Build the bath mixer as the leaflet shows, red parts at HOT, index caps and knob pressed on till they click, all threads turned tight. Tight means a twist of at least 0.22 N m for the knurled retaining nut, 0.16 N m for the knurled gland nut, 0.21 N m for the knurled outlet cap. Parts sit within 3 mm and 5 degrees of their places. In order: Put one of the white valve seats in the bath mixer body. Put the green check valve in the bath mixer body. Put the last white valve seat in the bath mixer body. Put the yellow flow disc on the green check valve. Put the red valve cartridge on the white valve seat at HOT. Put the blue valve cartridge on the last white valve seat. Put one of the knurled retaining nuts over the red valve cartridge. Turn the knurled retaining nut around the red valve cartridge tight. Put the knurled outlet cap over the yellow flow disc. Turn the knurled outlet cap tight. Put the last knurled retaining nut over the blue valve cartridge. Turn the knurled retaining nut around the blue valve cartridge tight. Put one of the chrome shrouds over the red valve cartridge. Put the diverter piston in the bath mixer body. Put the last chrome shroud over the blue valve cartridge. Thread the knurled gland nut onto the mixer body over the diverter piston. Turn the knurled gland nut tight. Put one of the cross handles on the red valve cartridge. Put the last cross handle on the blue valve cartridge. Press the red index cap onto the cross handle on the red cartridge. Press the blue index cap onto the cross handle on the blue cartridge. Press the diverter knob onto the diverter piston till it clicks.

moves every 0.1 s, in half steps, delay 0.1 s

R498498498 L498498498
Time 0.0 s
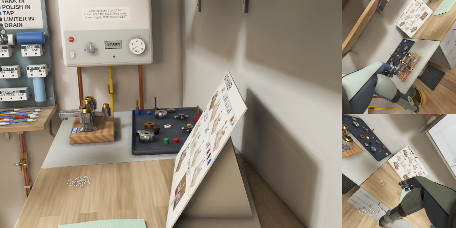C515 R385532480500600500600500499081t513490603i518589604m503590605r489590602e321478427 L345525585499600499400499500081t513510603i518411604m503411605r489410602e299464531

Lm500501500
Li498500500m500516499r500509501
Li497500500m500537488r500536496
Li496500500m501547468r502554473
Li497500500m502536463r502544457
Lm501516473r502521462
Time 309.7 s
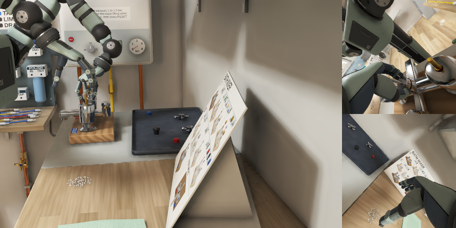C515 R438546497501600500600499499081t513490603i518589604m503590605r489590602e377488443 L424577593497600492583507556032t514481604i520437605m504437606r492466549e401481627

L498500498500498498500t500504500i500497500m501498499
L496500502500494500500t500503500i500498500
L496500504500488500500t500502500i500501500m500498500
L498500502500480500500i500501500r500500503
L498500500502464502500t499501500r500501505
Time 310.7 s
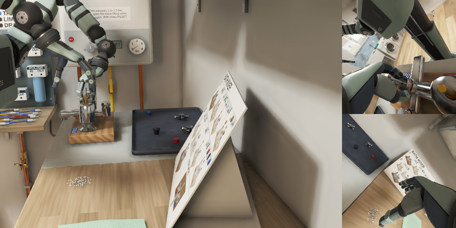C515 R438546497500600500600500499081t513490603i518589604m503590605r489590602e377488443 L425577592497600493549508587038t513486604i520436605m505435605r492466555e394483641

L498500498500504500500t500496500i500505500m500505500
L498500498500506500500t500501500i501500500m500505500
L498500498500508498500t500499500i500501500m500501500
L498500500500512498500t500488498i499505499m500504499r500500499
L498500500500516498500t501479495i499510498m500507497r500500497
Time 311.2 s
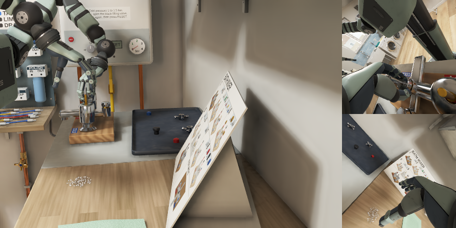C515 R438546496500600500600500499081t513490603i518589604m503590605r489590602e378488443 L425577592497600493550508586032t513484605i520439606m505441606r492466555e394483640

L498500500500520498500t500484497i499507499m500505498
L498500498500522498500t500483496i499508498m500506498
L498500498500524500500t500481495i499510498m500507498r500500498
L496500500498524500500t500479493i499511497m500508497r500500498
L496500500498524498500t499477493i499512497m500509497r500500498
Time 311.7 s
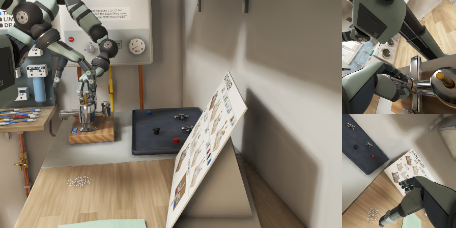C515 R438546497500600500600500499081t513490603i518589604m503590605r489590602e377488443 L425577592497600493565507575028t514481605i520440605m505442605r492466552e397482635

L496500500500524498500t499476492i499513497r500500498
L494500502500522498500i499513496r500500498
L494500502500518500500t498477492i499514496r500500498
L494500502500512500500
L494502504500510500500
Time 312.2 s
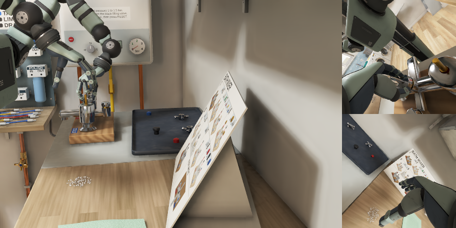C515 R438546496500600500600500499081t513490603i518589604m503590605r489590602e377488443 L425577592497600493579507561026t516480604i519440605m505443605r492466549e400481629

L496500502500498500500t496478492r500499499
hold
hold
Lt495478493r500499499
hold
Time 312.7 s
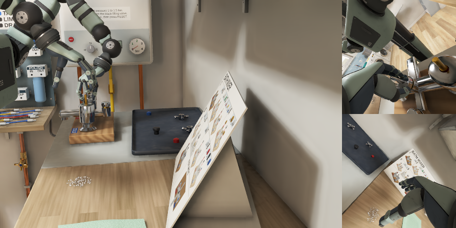C515 R438546496501600500600499499081t513490603i518589604m503590605r489590602e377488443 L425577592498600493579506561025t516479604i519440605m505443605r492465548e400481628

Lt496486496i500509498m500505498
Lt500498500i500501500m500501500r500501501
L496498502t501500500i500499500m500499500
Lt500501500
Li500499500m500499500
L498500502t499500500i500499500m500499500
Lt500503500i500496500m500496500
Lm500495500
Li500498500
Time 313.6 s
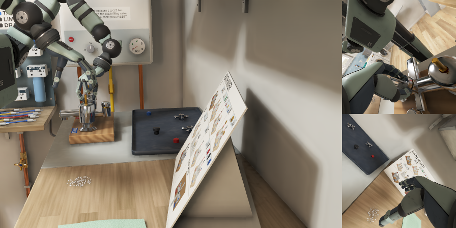C515 R438546496501600500600499499081t513490603i518589604m503590605r489590602e377488443 L425577592497600493579507560032t516483604i520437605m505440605r492466548e400481628

Lt498502500r500500503
Li500501500r500501505
L498498500t497501500m501499500
Lr500500504
hold
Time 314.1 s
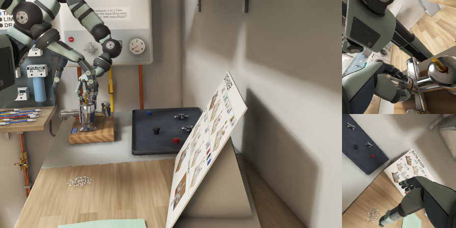C515 R438546497501600500600499499081t513490603i518589604m503590605r489590602e377488443 L425577592497600493579507560037t514486604i519435605m505436605r492467552e400481628

Lr500500502
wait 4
L498500502
hold
hold
L498482500
L498464500
L498458500
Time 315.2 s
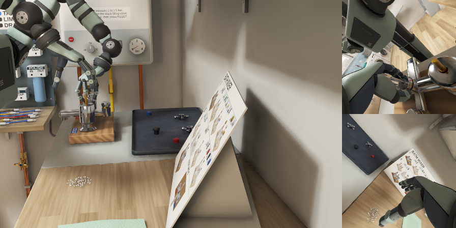C515 R438546497500600500600500499081t513490603i518589604m503590605r489590602e377488443 L425576592497600493579507560038t513486604i519435605m506436605r492467555e399480629

L496462502
L498476502
L498492500
hold
hold
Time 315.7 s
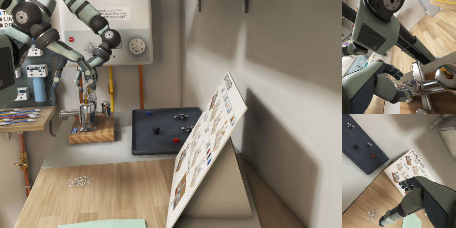C515 R438546497501600500600499499081t513490603i518589604m503590605r489590602e377488443 L425568592497600493579506560038t513486604i519435605m506436605r492467555e395478630

hold
Lt500503501i500497501m499504498
Lt499510501i498488501m499517489
Lt500518501i496481500m499523476
Lt500521499i494480498m500522465
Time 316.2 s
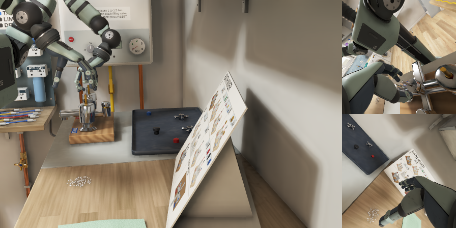C515 R438546497501600500600499499081t513490603i518589604m503590605r489590602e377488443 L425568592497600493579506560042t513492605i519428607m505447599r492467555e395478630

Li495487497m501511470
Lt500508498m501504482
hold
Lm500501497
L500498502500498500500t500495501i500502501
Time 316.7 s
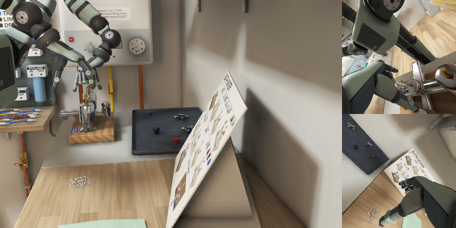C515 R438546497501600500600499499081t513490603i518589604m503590605r489590602e377488443 L425568592497600493579507560061t513510603i513411604m505463564r492467555e395478630

L510496504500486500500t500491501i500505501m500500499
L522494510500470502500t500489501i500508501
L540500518502450504500t500489500i500510501
L556510524504430504500t500489500i500510500
L566518526504420504500t500489500i500511500
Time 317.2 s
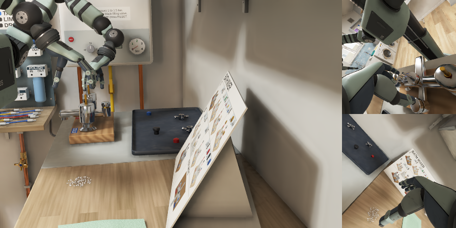C515 R438546496501600500600499499081t513490603i518589604m503590605r489590602e377488443 L432568595497600493558507581042t513497605i513421605m505463562r492467555e394481636

L570520528502416504500t500488500i500511500
L570520526502414502500t500495500i500511500
L568520526504414502500t500497500i500505500e494530536
L570520526504414502500t500499500i500505500
L572520526504414502500t500498500i500504500
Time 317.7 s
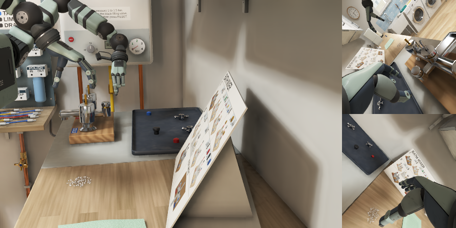C515 R438546497501600500600499499081t513490603i518589604m503590605r489590602e377488443 L452574602498600495482505598024t513486605i513435605m505463562r492467555e393490649

L570520526504414502500t500497500
L570520524504414500500t500494499i500506499
L570520522504414500500t500499500i499500500
L570520524502414500500t500498500i500502500
L572520524502414500500t500501500i500498500
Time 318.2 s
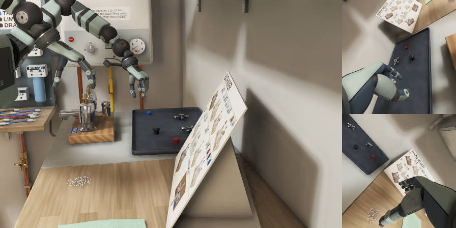C515 R438546497501600500600499499081t513490603i518589604m503590605r489590602e377488443 L472580610498600496415500553018t513482604i513440605m505463562r492467555e396493649

L570520524504414500500i500499500
L570520522504414500500e564516432
L572520522504414500500
L572522522504414500500
L570522522504416500500
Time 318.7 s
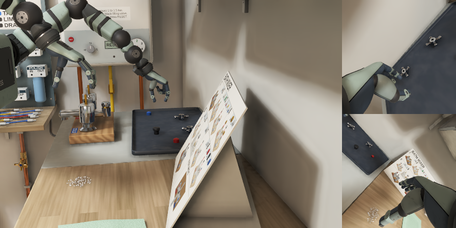C515 R438546497501600500600499499081t513490603i518589604m503590605r489590602e377488443 L492586618499600498403498475019t513483604i513439605m505463562r492467555e411496633

L564522518502422500500
L554524514502432498500
L538528510502450498500
L522526504502470500500
L508514500
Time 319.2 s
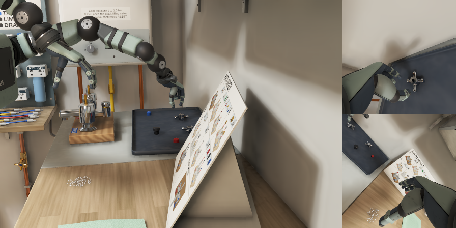C515 R438546496500600500600500499081t513490603i518589604m503590605r489590602e377488443 L507594623500600499436499423019t513483604i513439605m505463562r492467555e427515609

L498504500500496498500
hold
hold
L498498500
hold
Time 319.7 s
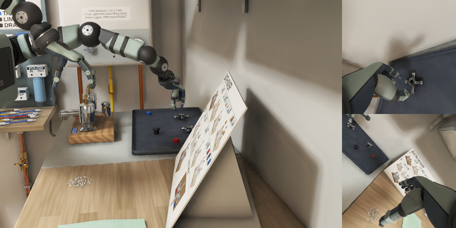C515 R438546496501600500600499499081t513490603i518589604m503590605r489590602e377488443 L508595623500600499439500421019t513483604i513439605m505463562r492467555e428520605

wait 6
L496498502
hold
hold
hold
hold
hold
L504516500500502500500
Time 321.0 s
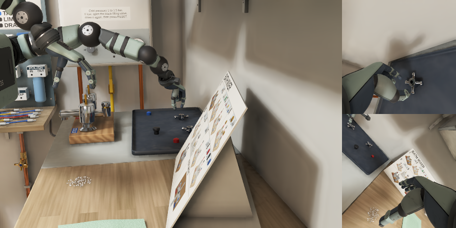C515 R438546496501600500600499499081t513490603i518589604m503590605r489590602e377488443 L508595623500600500439500421019t513483604i513439605m505463562r492467555e428521605

L512532496
L512538494
L506532496t500499500i500501500
L498520498t500495500i500504500
L496508502
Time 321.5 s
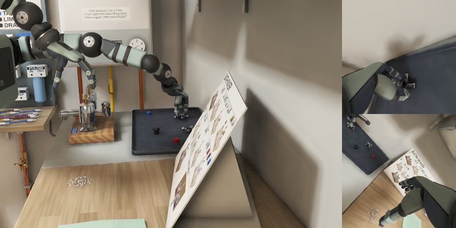C515 R438546496500600500600500499081t513490603i518589604m503590605r489590602e377488443 L511602622500600500438500421019t513483604i513439605m505463562r492467555e429530601

Li500504500
Lt500497500i500504500
Lt500497500i500504500
Lt500496500i500505500
Lt500501500i500501500
Lt500496499i500504499
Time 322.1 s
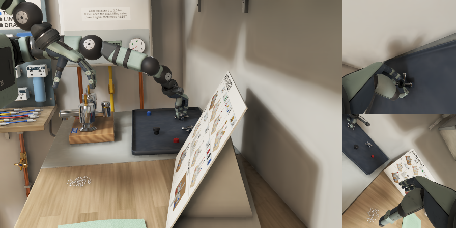C515 R438546496501600500600499499081t513490603i518589604m503590605r489590602e377488443 L511604622500600500438500421010t513477605i513445606m505463562r492467555e429532601

Lt500492498i501508497m500500497r500500498
Lt501490497i502510497
Lt501489497i502510497r500500497
Lm500500497
Li501510497r500500498
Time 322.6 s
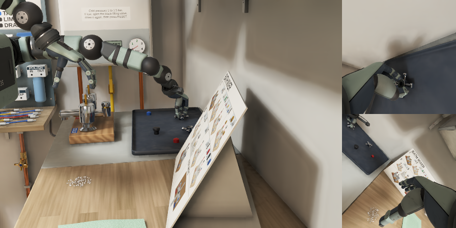C515 R438546496500600500600500499081t513490603i518589604m503590605r489590602e377488443 L511604622500600500438500421008t513476604i514447605m505463559r492467553e429532601

Lt501489497m500500497r500500498
L492486502500504500500i501511497m500500497r500500498
L484466502502510500500t501488497r500500498
L472456502502520500500m500500498r500500498
L458458502500534500500i501512496m500500498r500499498
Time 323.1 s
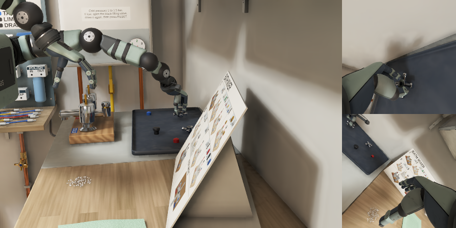C515 R438546496500600500600500499081t513490603i518589604m503590605r489590602e377488443 L509599622500600501434500425008t513476604i513447605m505463555r492467550e429526604

L450460500500544500500
L446462498500550502500t501487496i502513495m500499498
L430462496500566502500r500499499
L414462496500582502500i502513496
L404460494500590502500
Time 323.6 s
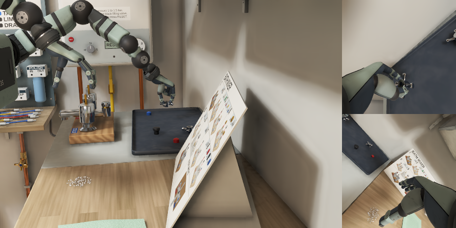C515 R438546496500600500600500499081t513490603i518589604m503590605r489590602e377488443 L494589621500600501405500467008t513476604i513447605m505462553r492465548e418501625

L404460494498590502500
L406460494498590502500
L408460494500592502500
L408462494502592502500
L406462494502592502500
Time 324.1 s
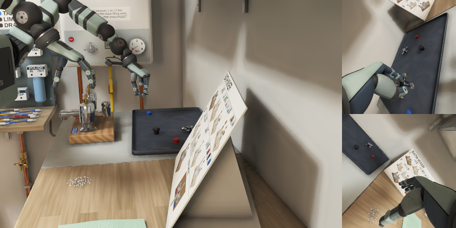C515 R438546497500600500600500499081t513490603i518589604m503590605r489590602e377488443 L469578618501600500413500550008t513476604i513447605m505462552r492465547e394490649

L406460494500592504500
L406458494500590504500e464486508
L408460494502590502500e472480496
L408460494502592502500
L406460494502592504500
